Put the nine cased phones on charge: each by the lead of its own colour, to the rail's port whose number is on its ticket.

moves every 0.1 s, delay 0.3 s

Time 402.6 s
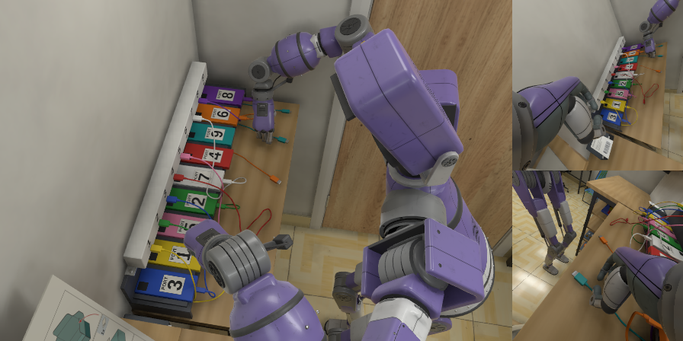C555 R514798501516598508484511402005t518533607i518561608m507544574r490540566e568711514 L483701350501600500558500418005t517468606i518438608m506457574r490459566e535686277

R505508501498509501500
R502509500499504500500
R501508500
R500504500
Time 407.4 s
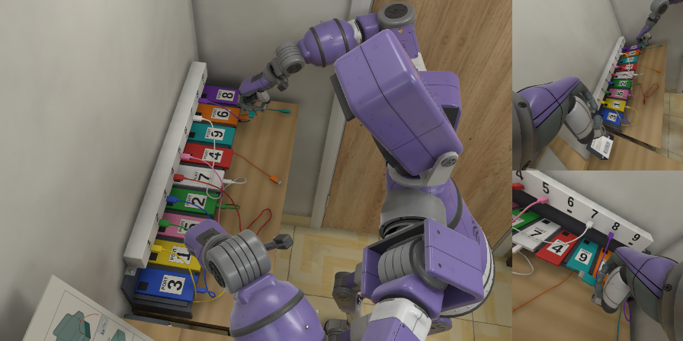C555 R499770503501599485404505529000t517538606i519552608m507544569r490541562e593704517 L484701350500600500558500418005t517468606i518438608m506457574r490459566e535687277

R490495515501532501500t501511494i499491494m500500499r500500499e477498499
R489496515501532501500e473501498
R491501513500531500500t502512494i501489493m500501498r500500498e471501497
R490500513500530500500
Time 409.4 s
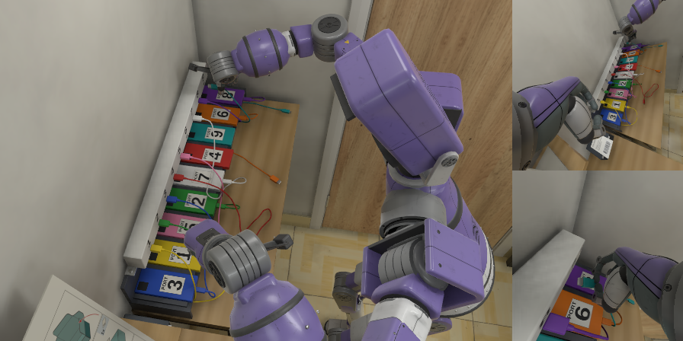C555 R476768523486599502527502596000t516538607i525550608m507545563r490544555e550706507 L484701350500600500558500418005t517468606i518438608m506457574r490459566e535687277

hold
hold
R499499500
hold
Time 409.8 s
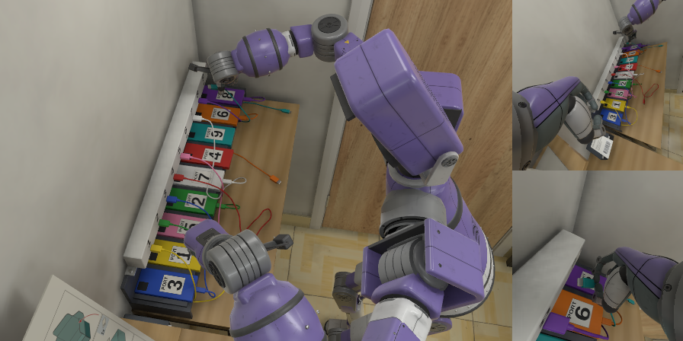C555 R476768523486599502527502596000t516538607i525550608m507545563r490544555e550706507 L484701350500600500558500418005t517468606i518438608m506457574r490459566e535687277

hold
hold
hold
hold
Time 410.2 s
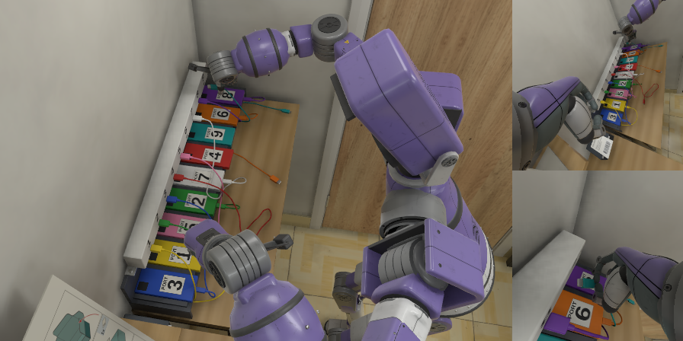C555 R476768523486599502527502596000t516538607i525550608m507545563r490544555e549706507 L484701350500600500558500418005t517468606i518438608m506457574r490459566e535687277

R500501501500501501500
R501502503501502501500
R501504507504504502500
R500505509505506502500
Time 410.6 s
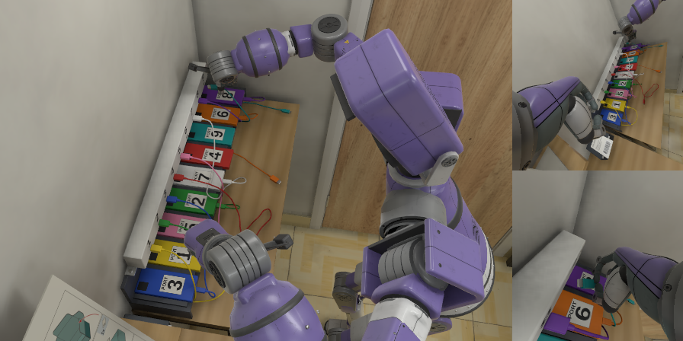C555 R476768523486599502527502596000t516538607i525550608m507545563r490544555e549706507 L484701350500600500558500418005t517468606i518438608m506457574r490459566e535687277

R497504507504505502500
R494502505
R495501502
hold
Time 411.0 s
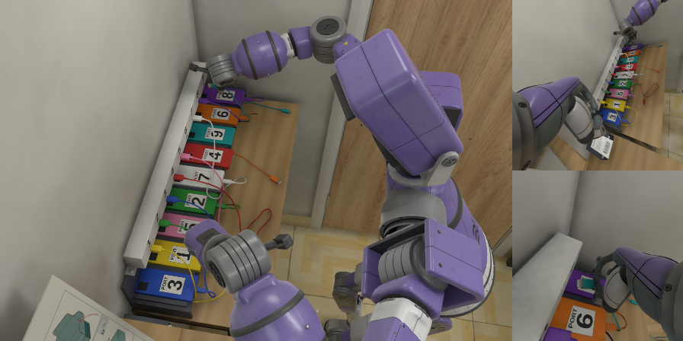C555 R476770526483598509534497594000t515538607i525550608m507545563r490544555e548707506 L484701350500600500558500418005t517468606i518438608m506457574r490459566e535687277

R499500500
hold
hold
hold
hold
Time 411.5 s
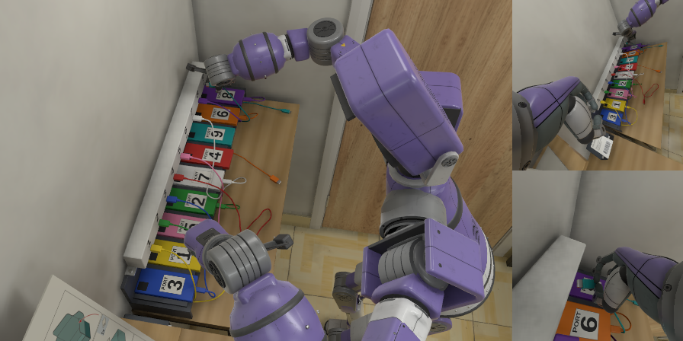C555 R474770527483598510534497594000t515538607i524550608m507545563r490544555e547707505 L484701350500600500558500418005t517468606i518438608m506457574r490459566e535687277

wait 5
Rt503507496i496496497r500500501
Rt503505497i496497498m500500501r500499502
Rm500500502
Rt503506497i499495497
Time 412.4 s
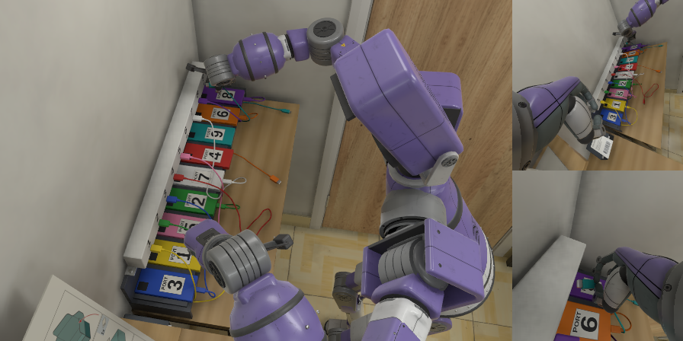C555 R474770527483598510534497594000t515538607i524550608m507545563r490544555e547707505 L484701350500600500558500418005t517468606i518438608m506457574r490459566e535687277

Rt502505497
hold
hold
R501499499i501496498r500499501
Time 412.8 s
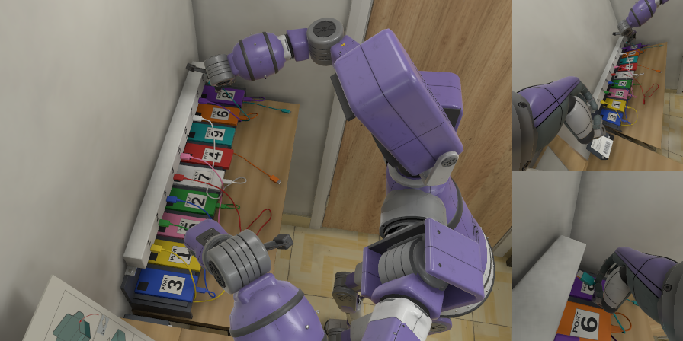C555 R474770527483598510534497594000t517538607i520551608m507545564r490543557e547707505 L484701350500600500558500418005t517468606i518438608m506457574r490459566e535687277

R502498498499498499500t501504498m499500501
R503497495496496498500
R504497492494494497500m500499502r500500501
R503496492495494497500
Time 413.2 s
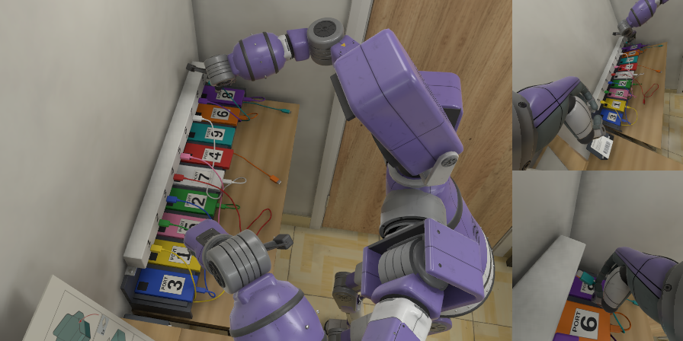C555 R475770527483598509534497594000t517538607i520551608m507545565r490542557e547707506 L484701350500600500558500418005t517468606i518438608m506457574r490459566e535687277

R501497494496495498500
R499498497497497499500
R497500499i500497498
hold
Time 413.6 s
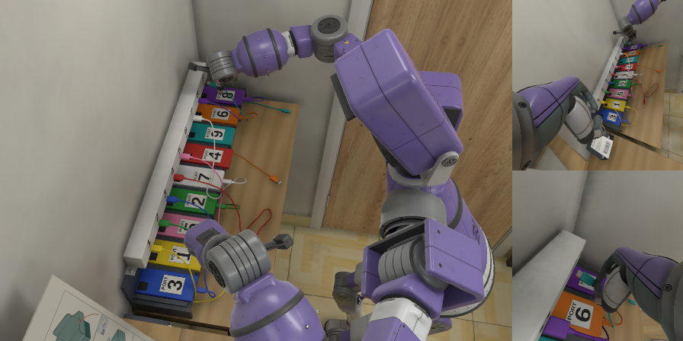C555 R476768523486599501526502596000t517538607i520551608m507544566r490542559e549706507 L484701350500600500558500418005t517468606i518438608m506457574r490459566e535687277

hold
hold
hold
hold
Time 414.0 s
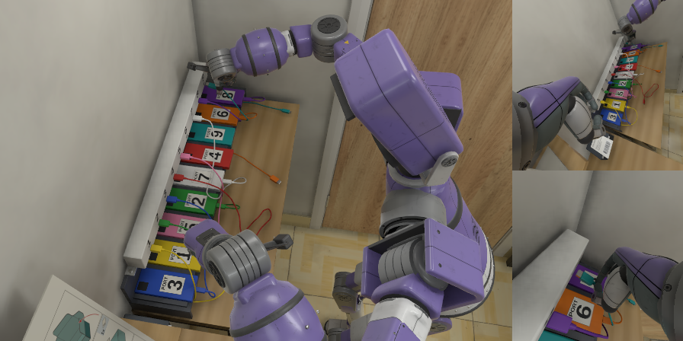C555 R475768523487599499524504597000t517538607i519551608m507544567r490542559e549706507 L483701350500600500558500418005t517468606i518438608m506457574r490459566e535687277

hold
R498500500
R497500500
R496500500
R496500501
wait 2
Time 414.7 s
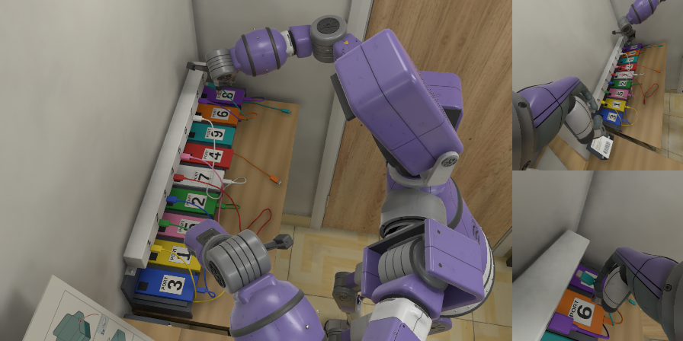C555 R474768523487599499524504597000t517538607i519551608m507544567r490542559e548706506 L484701350500600500558500418005t517468606i518438608m506457574r490459566e535687277

R499500499
R498500499
R498499500
R498498501t501505497i501496497
